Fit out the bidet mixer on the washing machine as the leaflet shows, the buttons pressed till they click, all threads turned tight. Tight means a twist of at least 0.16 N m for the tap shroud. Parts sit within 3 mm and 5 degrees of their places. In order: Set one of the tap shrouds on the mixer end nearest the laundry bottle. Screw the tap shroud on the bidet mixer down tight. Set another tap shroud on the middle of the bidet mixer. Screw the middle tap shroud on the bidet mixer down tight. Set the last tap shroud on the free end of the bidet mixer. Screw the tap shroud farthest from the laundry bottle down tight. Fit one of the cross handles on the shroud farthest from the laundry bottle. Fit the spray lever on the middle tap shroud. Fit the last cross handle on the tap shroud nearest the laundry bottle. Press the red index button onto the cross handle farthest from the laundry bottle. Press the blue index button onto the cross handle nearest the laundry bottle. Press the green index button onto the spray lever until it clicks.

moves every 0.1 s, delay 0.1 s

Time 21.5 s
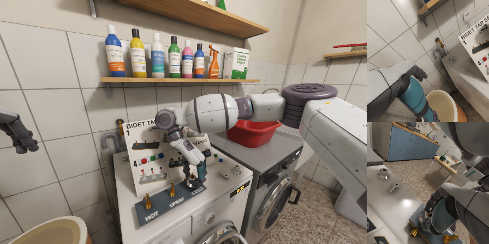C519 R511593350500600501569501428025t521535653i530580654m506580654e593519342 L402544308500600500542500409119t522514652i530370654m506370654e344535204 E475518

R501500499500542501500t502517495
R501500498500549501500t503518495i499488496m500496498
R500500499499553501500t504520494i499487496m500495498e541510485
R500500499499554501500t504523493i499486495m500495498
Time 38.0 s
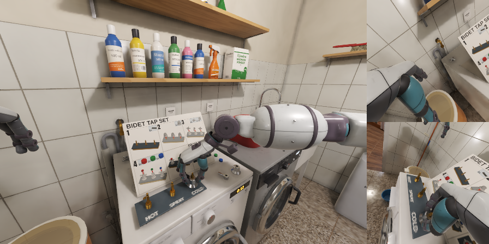C519 R511594349500600500401500515022t520535653i531577654m505577654e644532313 L402544308500600500542500409119t522514652i530370654m506370654e344536204 E475518

R499501501501534500500e502512500
R499501501500535500500e495510506
R499501501500537500500
R499501501501539499500
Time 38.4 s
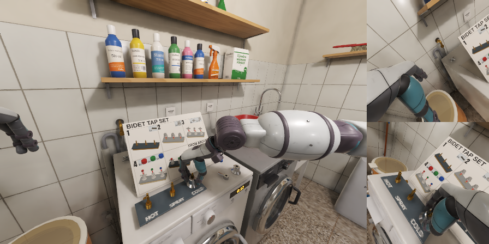C519 R510594349499600500421500561022t520534653i531577654m505577654e645538313 L402544308500600500542500409119t522514652i530370654m506370654e344536204 E475518

R499501501501541499500
R499501501500544499500e463486530
R499501501500547498500
R500501501500550498500t507524493e443482538
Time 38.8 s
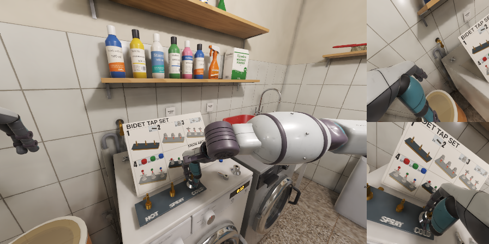C519 R510594350498600500470499595022t520535653i531577654m505577654e635535321 L402544308500600500542500409119t522514652i530370654m506370654e344536204 E475518

R500501501500550498500
R500501501500544497500e448483529
R500501501499533497500e458477518
R500501501499517497500
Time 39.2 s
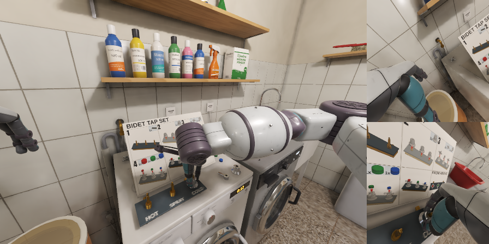C519 R510594350497600501539500592022t521535653i531577654m505577654e615529335 L402544308500600500542500409119t522514652i530370654m506370654e344536204 E475518

R500500500500505498500
hold
hold
Rt503516496i499490497m501496499
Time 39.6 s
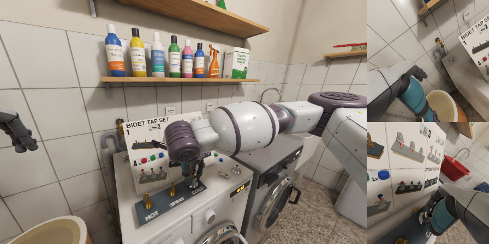C519 R510593350499600501552500585022t521535653i531577654m505577654e609524337 L402543308500600500542500409119t522514652i530370654m506370654e344535204 E475518

R500501501499499499500t500504499i500498499m500499499
R500501501499495500500t500499500i500501500m500501500
R500501500500490500500
R500501499500479500500i500501500m500501500e521502490
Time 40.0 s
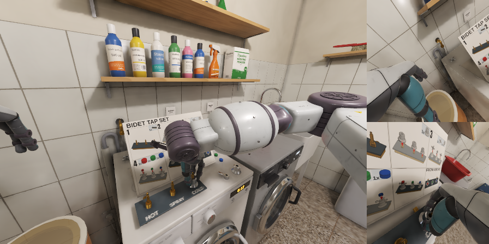C519 R510593350500600500550500587024t521533653i531578654m505577654e610524336 L402543308500600500542500409119t522514652i530370654m506370654e344535204 E475518

R500501499500469500500t500499500i500501500m500501500
R500500499500459501500t499497500i500503500m500504500e546510474
R501501499499453501500t499496500i500504500m500505500
R501499499500452501500t500498500
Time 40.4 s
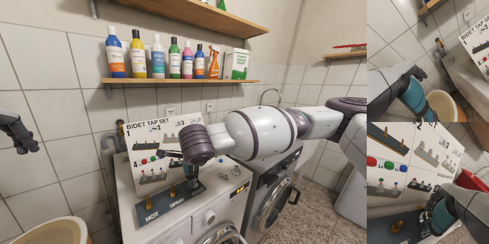C519 R510595350501600500509500600028t522531653i531580655m505580654e622528330 L402545308500600500542500409119t522514652i530370654m506370654e344536204 E475518

R501500499500453502500t500501500i499503500e546519465
R500500499499456502500m500501500
R500499500499460503500
R501500500499462503500
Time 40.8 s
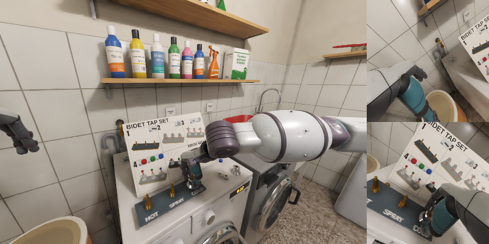C519 R510595349502600501444500583033t521530653i530584655m505584654e639535318 L402545308500600500542500409119t522514652i530370654m506370654e344536204 E475518

R501500500499464502500
R501500500499465502500e505502493
R501500500499465501500
R500499500499465501500
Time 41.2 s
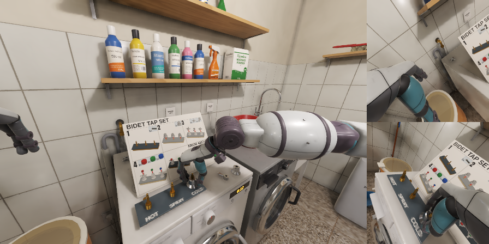C519 R510595349500600501409500542033t521531653i530584655m505584654e645538312 L402544308500600500542500409119t522514652i530370654m506370654e344536204 E475518

R500499500499465501500
R500500500499464501500e485499514
R500500500498462500500
R500499500499459500500
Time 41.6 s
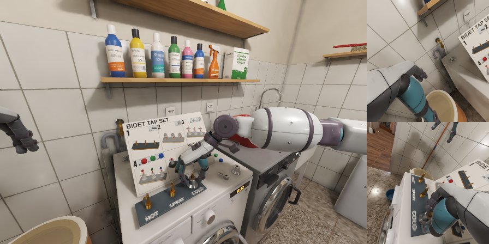C519 R511594349500600502400500490033t521531653i530584655m505584654e642538316 L402544308500600500542500409119t522514652i530370654m506370654e344536204 E475518

R500500501499455500500e467498527
R500500501499451499500
R500499501499448499500e455493533
R500500501499446499500m501501501
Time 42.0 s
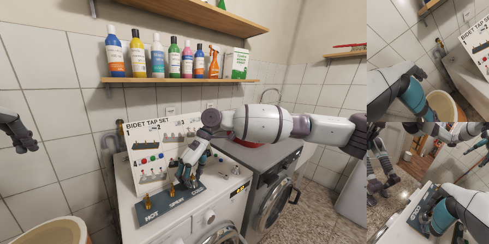C519 R511594349499600502427500432033t521531653i530584655m505584654e630537326 L402544308499600500542500409119t522514652i530370654m506370654e344536204 E475518

R500499501499446498500e451495529
R500500500500446498500e450494526
R499500501500446498500
R499500501500446498500e456489518
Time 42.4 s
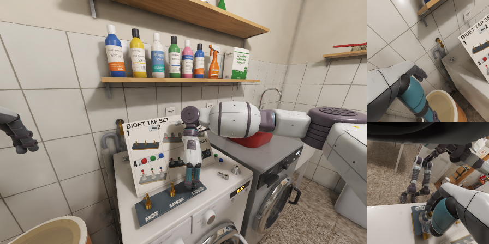C519 R512594349498600501497501400034t521531653i530584655m506585655e611535337 L402544308500600500542500409119t522514652i530370654m506370654e344536204 E475518

R499500501501448498500e460470511
R499499500501456498500e467455504
R499498499501466498500e475464501
R500498500500481498500
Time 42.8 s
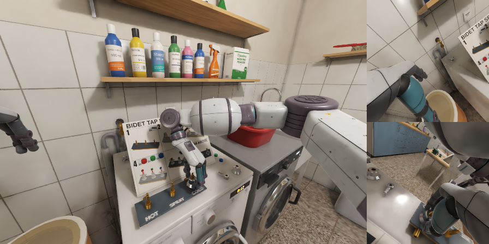C519 R511595350498600500565501424034t521531653i530584655m506585655e596525342 L402544308500600500542500409119t522514652i530370654m506370654e344536204 E475518

hold
hold
hold
Rt500503500i500498500m500497500
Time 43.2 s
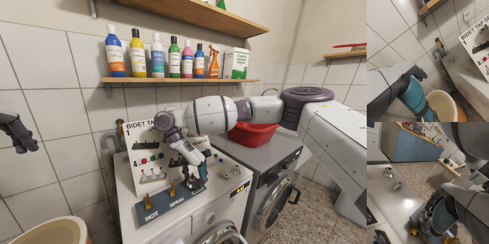C519 R511594350500600500577500436034t521531653i530584655m506585655e592521342 L402544308500600500542500409119t522514652i530370654m506370654e344536204 E475518

Rt500506500i500495500m500494500
R500500500500501500500i500495500m500494500
R500500500500502500500t500501500i500495500m500494500
R500500500500505500500t500499500i500499500m500497500
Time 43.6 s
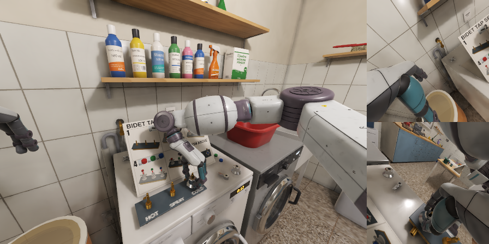C519 R511594350500600500577500436026t521534654i530581655m506580655e592521343 L402544308500600500542500409119t522514652i530370654m506370654e344536204 E475518

R500500500500510500500t501510497i500494498m500497498
R500500500500520500500t502520495i500489497m500495497e509499497
R500500500500531500500t503527492i499485495m500492496
R501500499500541501500t503525492e525504492
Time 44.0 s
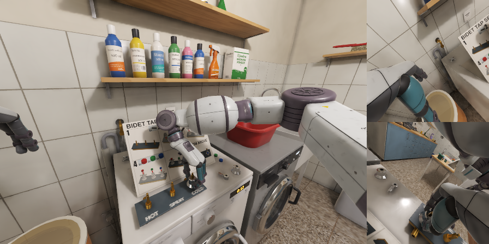C519 R511594350500600500565500424023t521535653i530579655m506579654e594521342 L402544308500600500542500409119t522514652i530370654m506370654e344536204 E475518

R501500498500549501500i499484495m500491497
R500500498500553501500t502524492e541506484
R500500498500554501500
R499500498500553501500e548506476
